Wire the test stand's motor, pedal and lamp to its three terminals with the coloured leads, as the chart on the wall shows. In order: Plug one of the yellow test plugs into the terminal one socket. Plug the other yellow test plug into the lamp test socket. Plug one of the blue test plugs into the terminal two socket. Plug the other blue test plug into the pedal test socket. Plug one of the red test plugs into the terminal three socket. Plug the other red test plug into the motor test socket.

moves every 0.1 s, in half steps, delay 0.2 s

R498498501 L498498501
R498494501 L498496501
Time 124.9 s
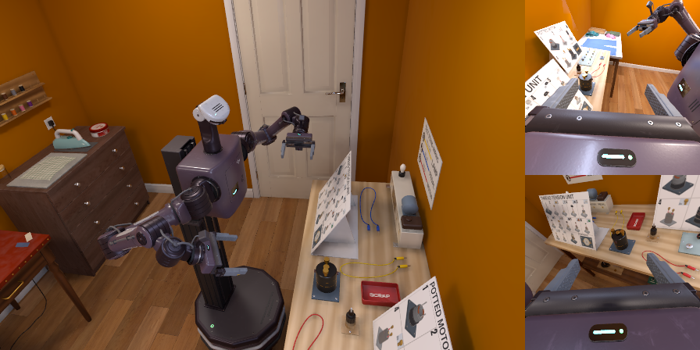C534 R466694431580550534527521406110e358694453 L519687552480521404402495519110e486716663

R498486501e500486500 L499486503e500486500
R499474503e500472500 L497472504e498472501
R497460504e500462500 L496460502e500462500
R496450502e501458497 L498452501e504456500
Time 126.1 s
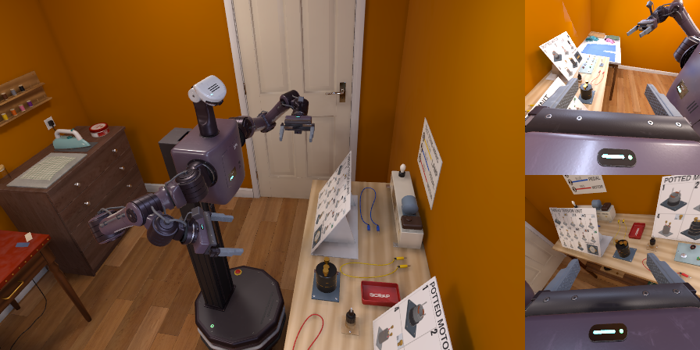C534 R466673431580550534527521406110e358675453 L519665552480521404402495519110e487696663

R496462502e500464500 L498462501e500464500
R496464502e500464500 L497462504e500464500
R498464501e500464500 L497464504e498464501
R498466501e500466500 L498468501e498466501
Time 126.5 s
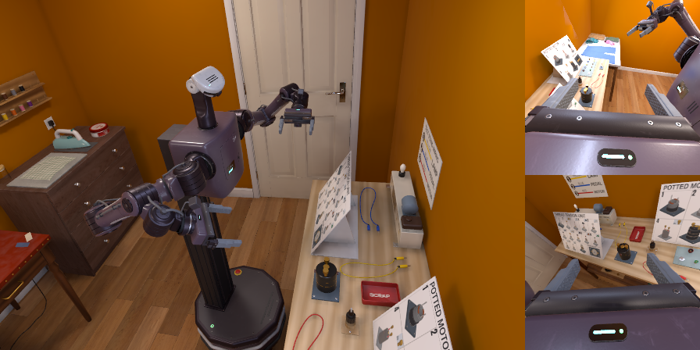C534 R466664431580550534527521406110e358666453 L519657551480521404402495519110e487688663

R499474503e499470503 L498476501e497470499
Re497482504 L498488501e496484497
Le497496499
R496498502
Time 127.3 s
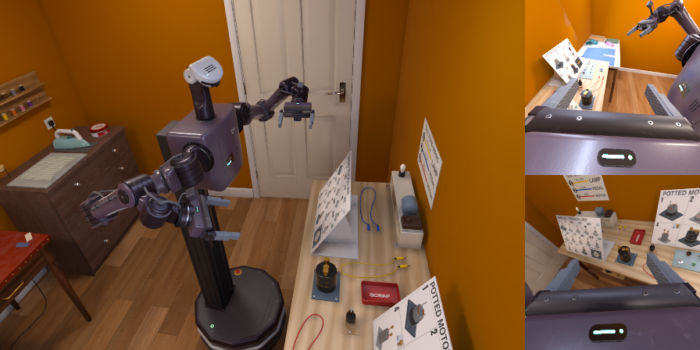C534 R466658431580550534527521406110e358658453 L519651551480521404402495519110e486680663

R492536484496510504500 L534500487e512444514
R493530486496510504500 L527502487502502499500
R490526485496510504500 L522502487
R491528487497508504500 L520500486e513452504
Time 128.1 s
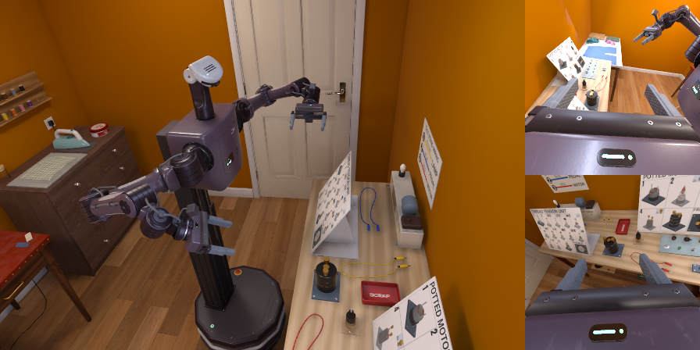C534 R464672424579557521513518402086e355658459 L531652546479523405402494521110e491661666

R483566466492520511500 L486534440521514501500e592544420
R479576459493524513500 L476540429526516503500
R475594450490528516470e495506521 L465548417531520504500
R471606447488532517465e496508513 L457556405535524503500e589476388
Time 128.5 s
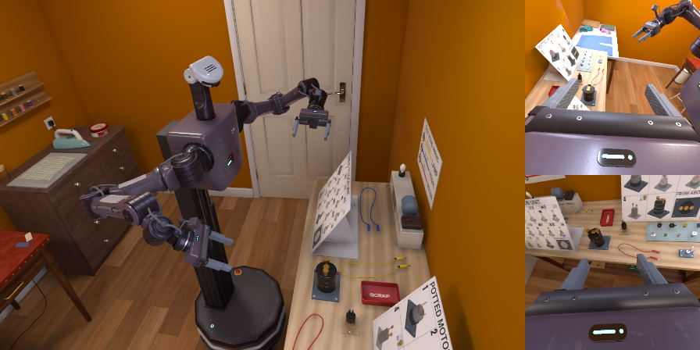C534 R461687416576564505496513401067e353658463 L531659533469535412405489528110e511670649

R472600449487530515500e496506511 L455558402538524504500e580448386
R475584459489526514487e499506503 L456558403538524504468e565428385
R481560471492520511500 L458558407538524504500e550418377
R487536482495512507500 L459558409538524504475e536418361
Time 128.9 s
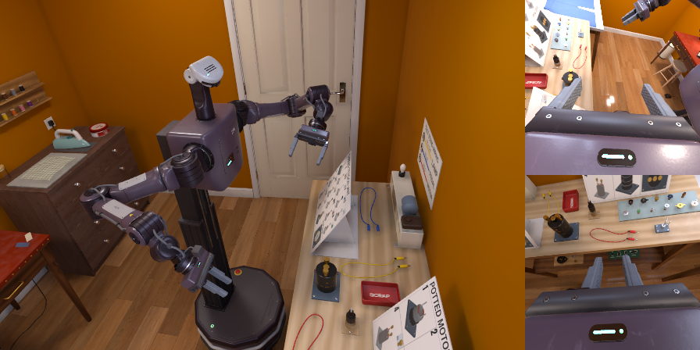C534 R456707406568572486476504403026e352659466 L523671514454554429411477540091e525664630

R492514493497506504500 L459556409536522504500e515418352
L460554411536522504492e494420340
L462548420531520504500e469424341
L469540433526518503497e453442353
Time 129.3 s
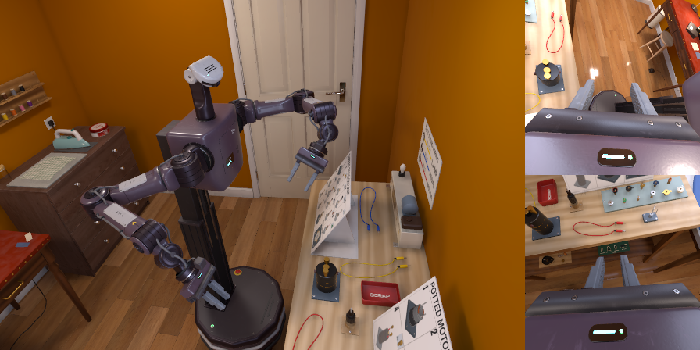C534 R454714402563574479468500405026e352660466 L514684493441568457421461547052e533646600

L478526453518512500500
L487516473512508501500
L494506492
L496500502
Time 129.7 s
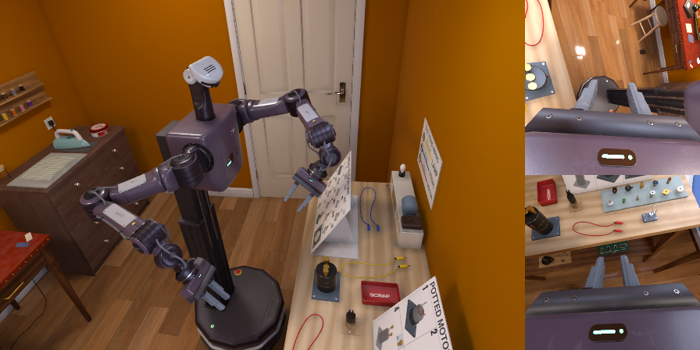C534 R453714402563574479468500405026e352660466 L508692478435573479428450548048e523633566

hold
hold
hold
hold
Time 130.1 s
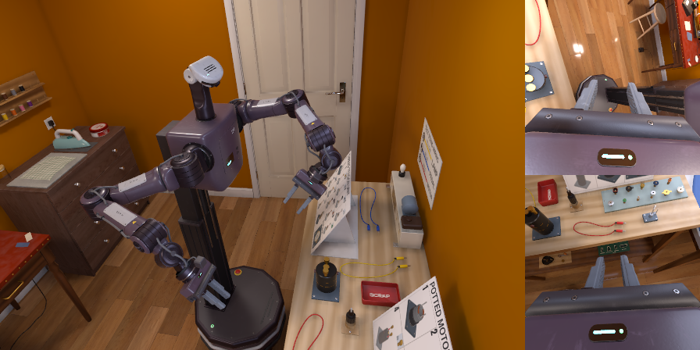C534 R454714403563574479468500405026e352660466 L508692478435573479428450548048e522633565

L495498503
R497496504
L496498506
hold
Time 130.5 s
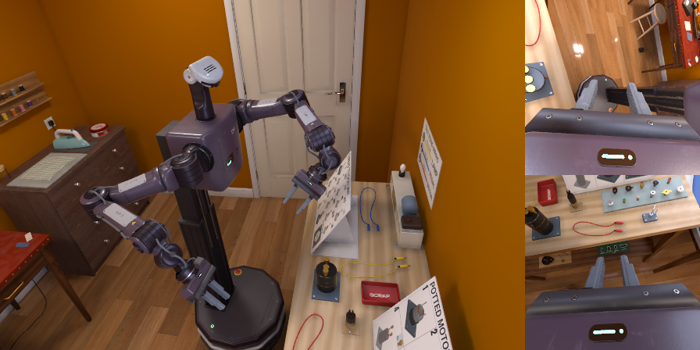C534 R454714402563574479468500405026e352660466 L508692478435573479428450548048e522633565

hold
hold
B503502503
B509508509
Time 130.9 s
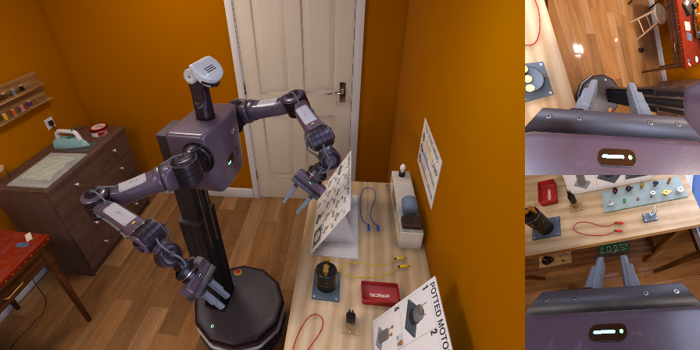C534 R453714403563574479468500405026e352660466 L508692478435573479428450548048e523633565

B518516518
B527524528
B535531536
B541537541
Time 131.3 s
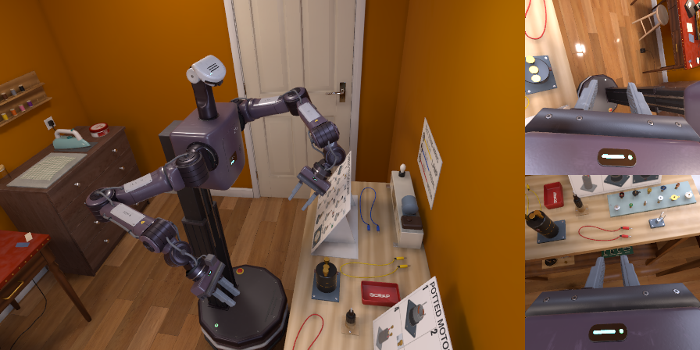C534 R465714406565574481472500404026e359660466 L516692483437574477426451545048e527633570

B544540545
B546542547
B546542548
B544541546
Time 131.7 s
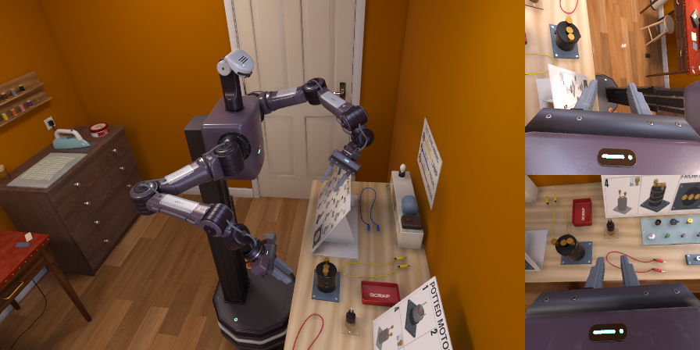C534 R514714427566574491487500401026e401660470 L553693511440573467420450534048e550633600

B541538544
B537533538
B530527531
B522520523
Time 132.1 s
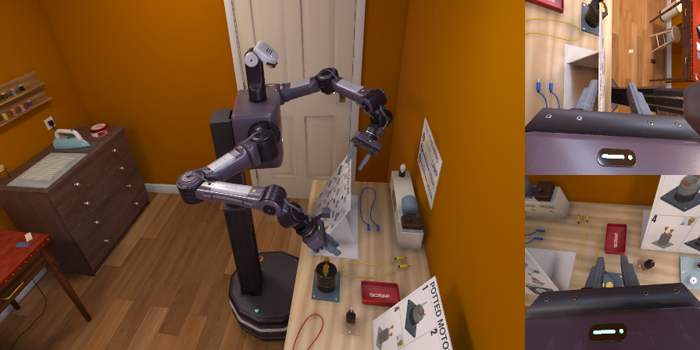C534 R552714451567574500500500400026e434660479 L579692540445573459416450523048e565633627

R492500497 B514512514
hold
hold
hold
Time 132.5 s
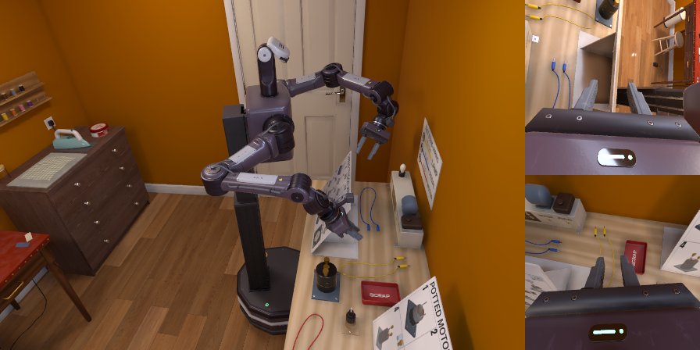C534 R564714461567575503505500400026e446660483 L588692551447573457415450519048e569633637

hold
hold
hold
hold
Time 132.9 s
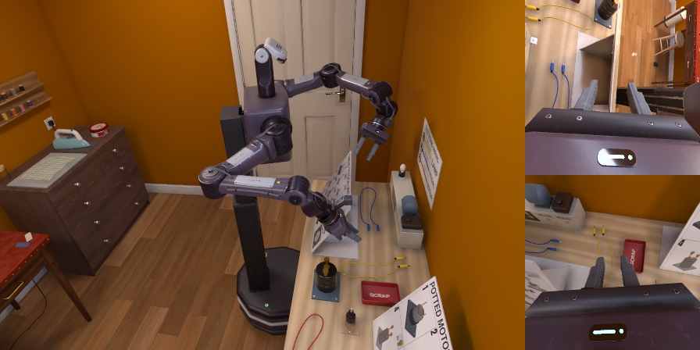C534 R563714459567574503505500400026e446660482 L586692549447573457415450519048e569633636

hold
hold
hold
R498498502 L488512499
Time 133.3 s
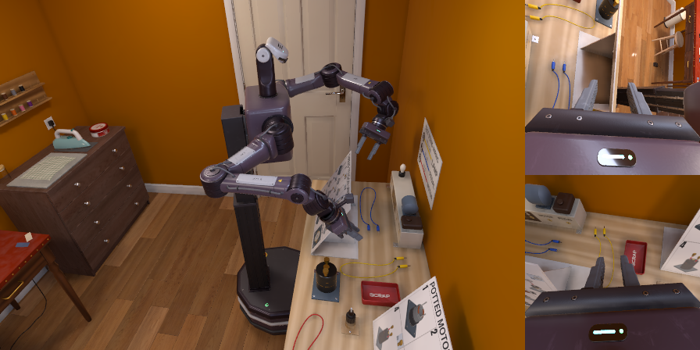C534 R564714460567574503505500400026e446660482 L587692550447573457415450519048e569633637

L475526494500500500497
L461542488
L450554483
L448560479500500500497
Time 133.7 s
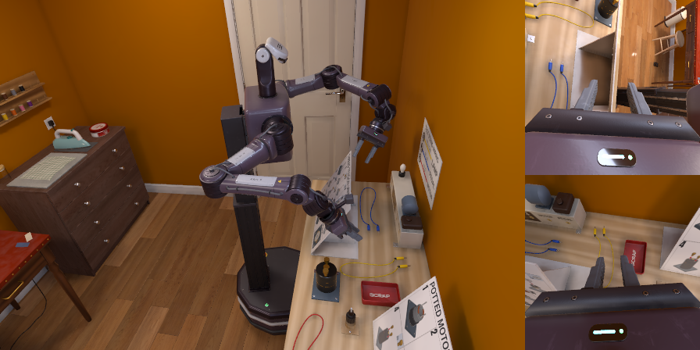C534 R564714460567574503505500400026e446660482 L582698548447573457415450519045e571638639

L452556476500500500493
L458550478
L466542479
L472532485
